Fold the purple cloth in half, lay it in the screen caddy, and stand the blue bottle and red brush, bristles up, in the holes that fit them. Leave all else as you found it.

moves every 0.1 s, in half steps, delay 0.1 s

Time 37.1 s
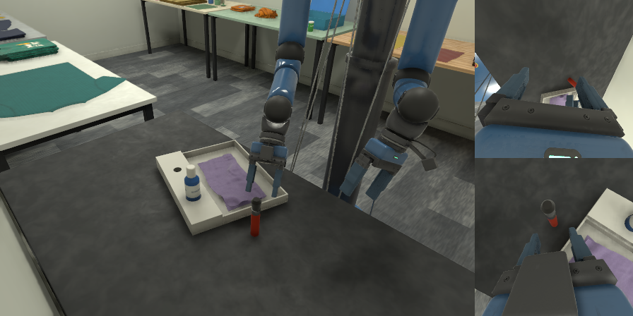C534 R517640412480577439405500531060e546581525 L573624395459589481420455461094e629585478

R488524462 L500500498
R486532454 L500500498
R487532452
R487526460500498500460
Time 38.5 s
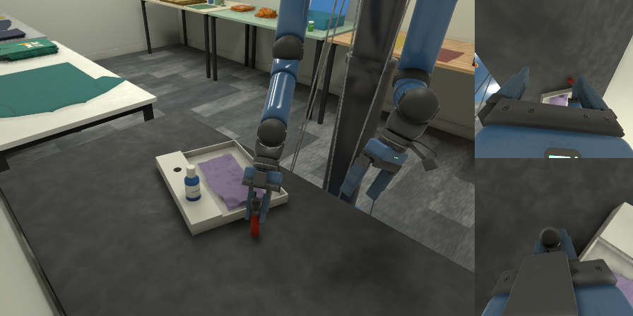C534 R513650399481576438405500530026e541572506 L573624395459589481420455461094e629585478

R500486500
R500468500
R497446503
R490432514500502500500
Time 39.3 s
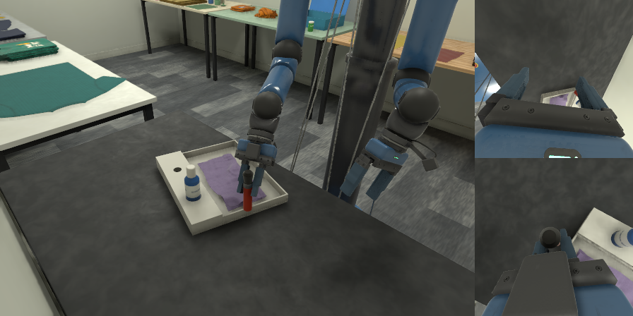C534 R505632410476577440408500538026e542579521 L573624395459589481420455461094e629585478

R432482587500520500500
R432482587500520500500
R431486584500520500500
R426494579500520500500
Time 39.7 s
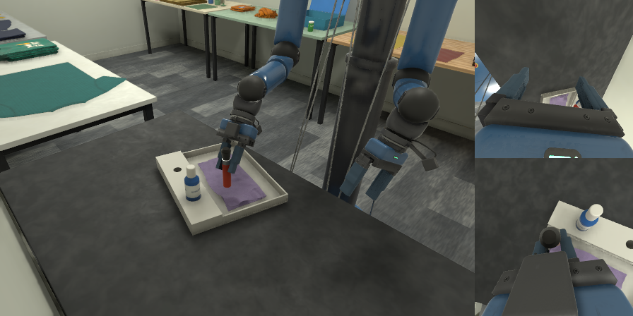C534 R490628429468577444414501551026e543583534 L573624395459589481420455461094e629585478

R419504573500520502500
R414514568501520502500
R412518565502520500500
R410518565500520500500
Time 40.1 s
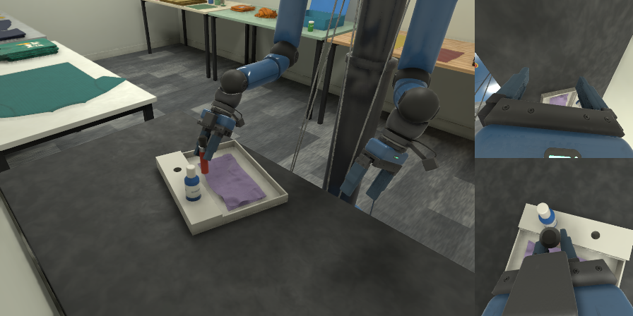C534 R471630444460577450423501563026e542584539 L573624395459589481420455461094e629585478

R415518564500520500500
R423516558500518500500
R442512544502514500500
R462506528502508500500
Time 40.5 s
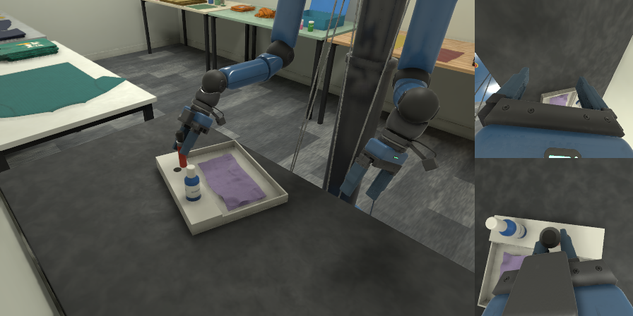C534 R455634457454577456431501573026e539583539 L573624395459589481420455461094e629585478

R483502512500504502500
R495500503
hold
hold
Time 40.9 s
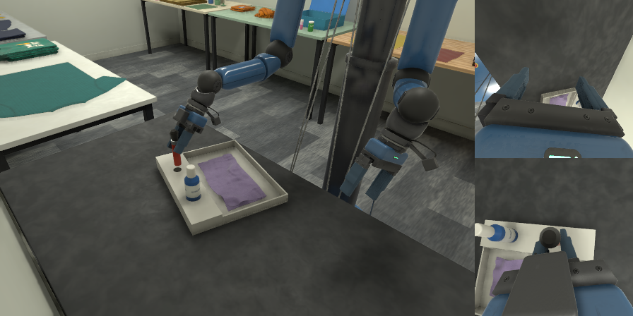C534 R453634459453576456433500574026e538583539 L573624395459589481420455461094e629585478

R499506498
R495514497
R496518499
R498520500
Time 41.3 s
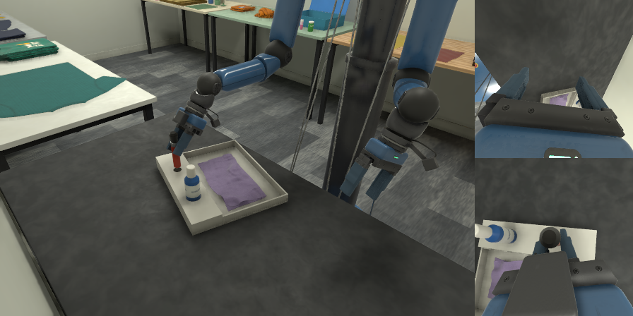C534 R452637458453576456433500574026e537583539 L573624395459589481420455461094e629585478

R500526500
R502530500
R502532500
R500532500
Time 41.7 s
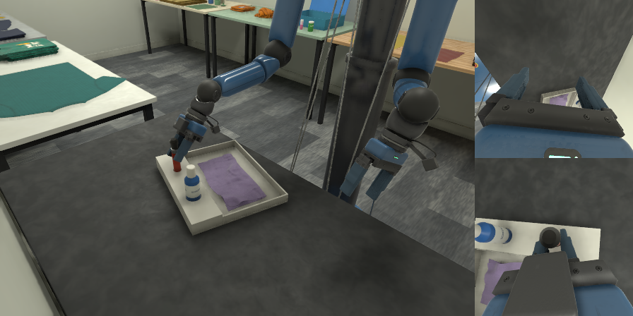C534 R452644458453576456433500574026e537583538 L573624395459589481420455461094e629585478

R500528500
R500522500
hold
R500502502
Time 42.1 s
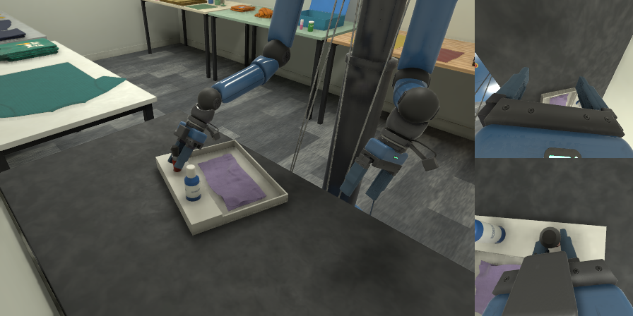C534 R452648458452576456433500574026e536583537 L573624395459589481420455461094e629585478

R501502502
hold
R500502500500500498531
R500502500
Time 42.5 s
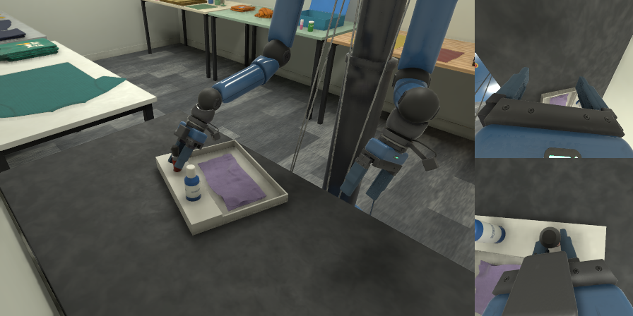C534 R452648458453576456433501574026e536583537 L573624395459589481420455461094e629585478

hold
hold
hold
hold
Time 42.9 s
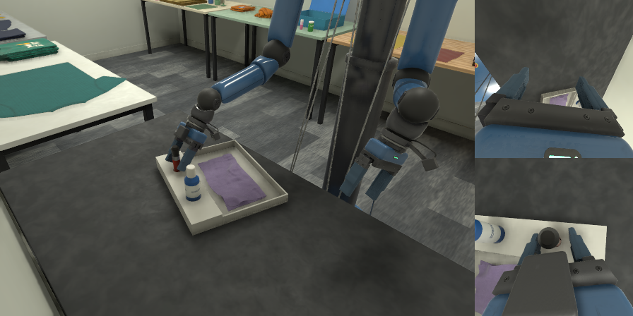C534 R452649458453577456433501574057e536583537 L573624395459589481420455461094e629585478

hold
hold
R507492506
R517484514
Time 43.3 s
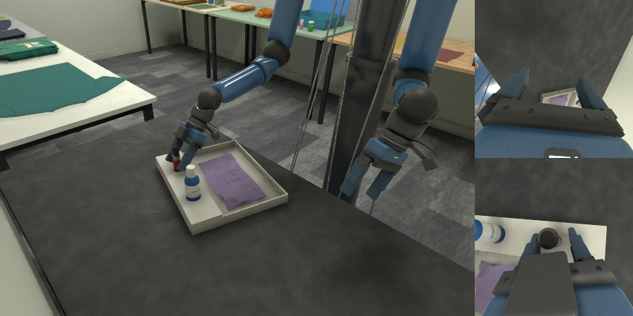C534 R453648459453577456433501574057e536583538 L573624395459589481420455461094e629585478

R528476527
R538466538500500500537
R546458542
R549454543
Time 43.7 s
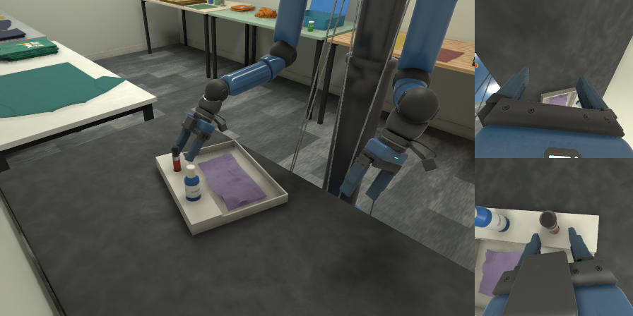C534 R461641466453577456433501574057e545585546 L573624395459589481420455461094e629585478

R547450544
R545448544
R546448542
R542450539
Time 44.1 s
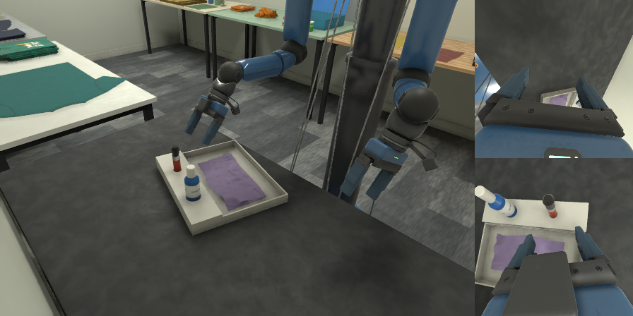C534 R471629475453577456433501574094e556585557 L573624395459589481420455461094e629585478

R532462530
R520476519
R508488508
hold
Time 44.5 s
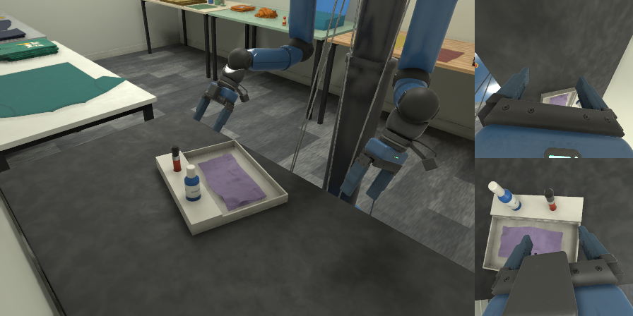C534 R476623480453577456433501574094e561585561 L573624395459589481420455461094e629585478

hold
hold
hold
hold
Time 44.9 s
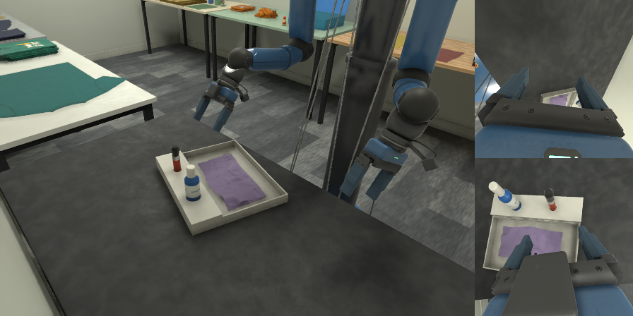C534 R476623480453577456433501574094e561585561 L573624395459589481420455461094e629585478

hold
hold
hold
hold
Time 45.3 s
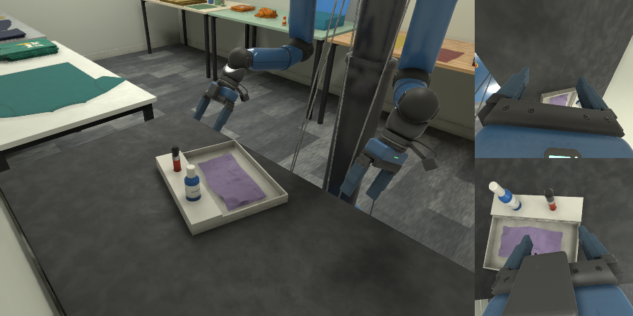C534 R476623480453577456433501574094e561585561 L573624395459589481420455461094e629585478

hold
hold
hold
hold
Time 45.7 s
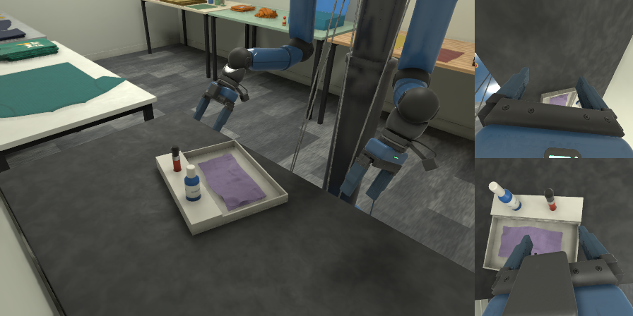C534 R476623480453577456433501574094e561585561 L573624395459589481420455461094e629585478

done
